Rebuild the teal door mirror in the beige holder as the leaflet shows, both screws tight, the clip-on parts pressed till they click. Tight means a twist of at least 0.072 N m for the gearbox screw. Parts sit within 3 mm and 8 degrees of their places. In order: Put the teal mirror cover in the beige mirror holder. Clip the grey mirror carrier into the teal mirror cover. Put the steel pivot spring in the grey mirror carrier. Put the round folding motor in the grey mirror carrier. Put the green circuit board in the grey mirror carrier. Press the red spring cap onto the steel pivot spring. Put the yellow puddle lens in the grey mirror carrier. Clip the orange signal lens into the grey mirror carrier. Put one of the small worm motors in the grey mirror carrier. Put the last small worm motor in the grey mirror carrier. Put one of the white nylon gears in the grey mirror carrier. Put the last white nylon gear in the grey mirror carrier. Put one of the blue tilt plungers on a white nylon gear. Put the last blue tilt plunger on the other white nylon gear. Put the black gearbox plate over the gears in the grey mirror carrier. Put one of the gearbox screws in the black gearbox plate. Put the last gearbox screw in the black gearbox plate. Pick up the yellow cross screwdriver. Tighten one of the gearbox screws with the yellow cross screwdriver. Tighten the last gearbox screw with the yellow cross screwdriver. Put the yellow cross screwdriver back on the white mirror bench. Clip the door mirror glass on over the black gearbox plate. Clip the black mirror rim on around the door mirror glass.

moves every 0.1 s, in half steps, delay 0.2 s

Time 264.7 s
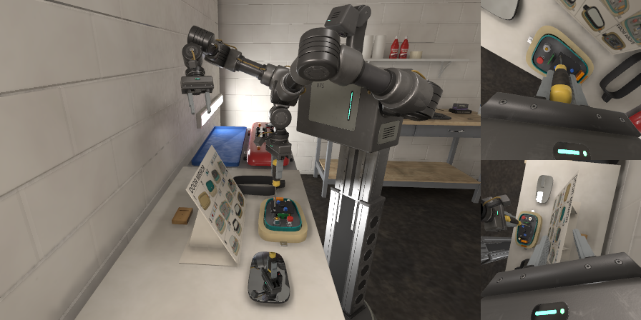C520 R462547499517585450405500468046e471499592 L529603486500600500480500598029e544499437

L500508502498632500500
L500508502498630500500
L500508500500632500500
L500508498500632498500
L500508498500634500500e503486515
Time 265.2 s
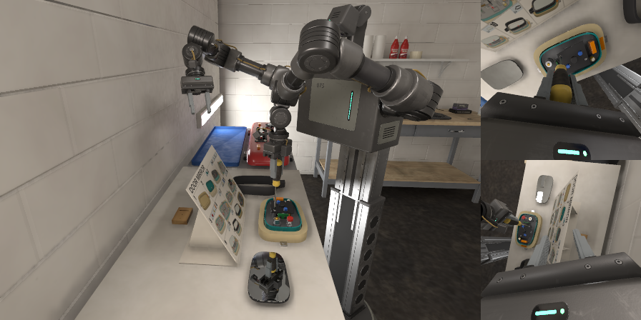C520 R462547499517585450405500468046e471499592 L530603486500600499576501565029e545494441

L500508500500632500500e503486519
L500508500500632500500e498504502
L500508500500622500500e496508497
L498500500500584498500e499502494
L498492498500532498500
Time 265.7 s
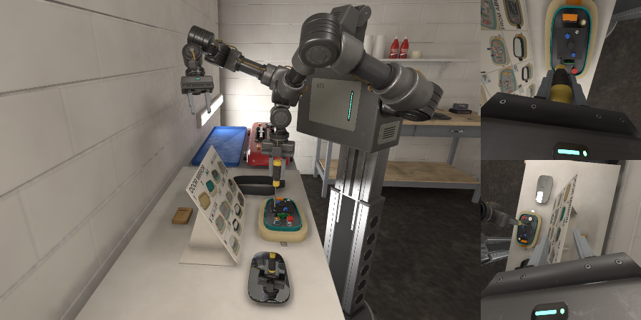C520 R462547498517585450405500468046e471499592 L530603486500600499593500463029e546491443

L500490500502464500500
L502492500502410502500
L504498503500380502500
L502500500500372500500e496516491
L498500500500370500500
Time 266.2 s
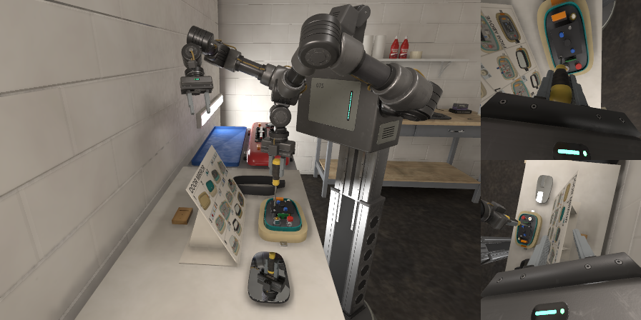C520 R462548498517585450405500468046e471499592 L529601486500600500590500456029e546492441

L498500500502370502500
L500500500502370502500
L502498500502368502500e498516489
L500498500500370500500
L500500500500372500500
